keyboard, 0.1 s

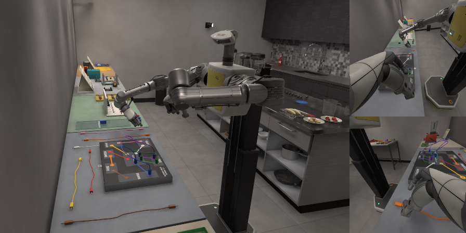R -213 670 1783, 60 78 19, 30 0 -95, 19, tips 16 26 122, 17 76 123, 6 47 80, -11 43 71. L 43 353 1079, 36 89 28, 61 0 -80, 15, tips 16 -29 122, 18 -73 123, 7 -47 80, -11 -43 71. Base. Camera 759, 1 32 95, 100 -4 0

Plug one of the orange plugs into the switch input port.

R> d5 f18 w2 L> x1
